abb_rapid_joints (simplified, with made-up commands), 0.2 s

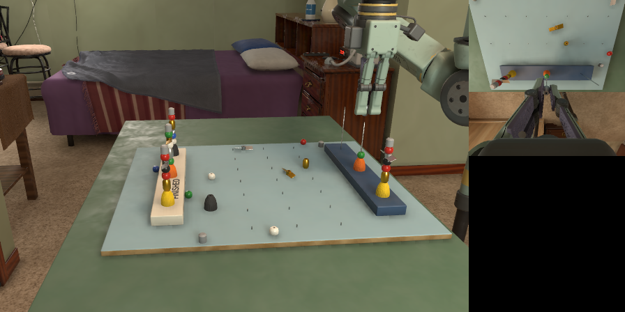R joints 66 110 -49 133 -47 103 -101, 475 45 158, 1 0 -100, 0 -100 0, 10. Torso joints 600. Base. Camera 774 783 355, -7 -93 -37, -100 8 0
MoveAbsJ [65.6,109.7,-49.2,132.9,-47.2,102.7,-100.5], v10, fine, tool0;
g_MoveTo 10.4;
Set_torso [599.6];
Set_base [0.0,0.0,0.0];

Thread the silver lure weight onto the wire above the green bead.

MoveAbsJ [65.6,109.3,-49.7,133.5,-47.3,102.3,-100.3], v30, fine, tool0;
g_MoveTo 7.8;
Set_base [-0.1,0.0,0.0];
